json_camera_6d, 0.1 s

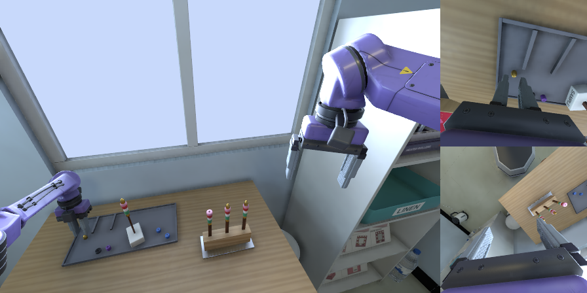R 202 61 386, 0 86 51, -97 -13 21, 94. L -538 327 712, 5 94 33, 97 -12 19, 23. Base. Camera 698, 0 -86 -51
{"right": {"position": [0.202, 0.061, 0.386], "rotation": [-0.247, 0.496, -0.832, -0.969, -0.129, 0.211], "gripper": 0.094}, "left": {"position": [-0.538, 0.327, 0.712], "rotation": [-0.221, -0.312, 0.924, 0.974, -0.116, 0.194], "gripper": 0.023}, "base": [0.000, 0.000, 0.000]}

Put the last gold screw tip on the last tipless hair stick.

{"right": {"position": [0.202, 0.061, 0.386], "rotation": [-0.248, 0.496, -0.832, -0.969, -0.129, 0.211], "gripper": 0.094}, "left": {"position": [-0.538, 0.329, 0.712], "rotation": [-0.221, -0.310, 0.925, 0.974, -0.115, 0.194], "gripper": 0.023}, "base": [0.000, 0.000, 0.000]}
